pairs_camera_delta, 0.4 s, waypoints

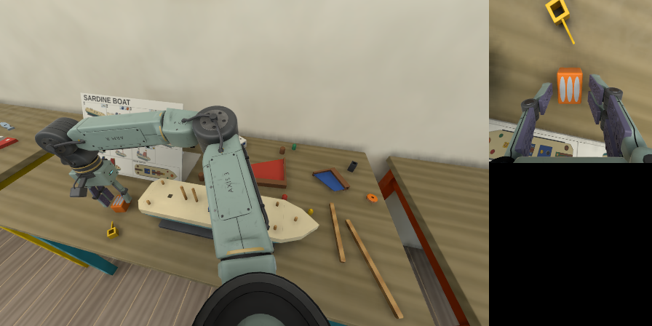R -421 117 578, 0 73 69, -100 4 -4, 53. Base. Head 12 44. Camera 1333, 0 -72 -70

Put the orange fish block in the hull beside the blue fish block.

position x=+0 y=+4 z=+3 rotation rx=+0.1 ry=-0.1 rz=+0.0 grip=-40 | base forward=+0 left=-1 turn_left=+0.0
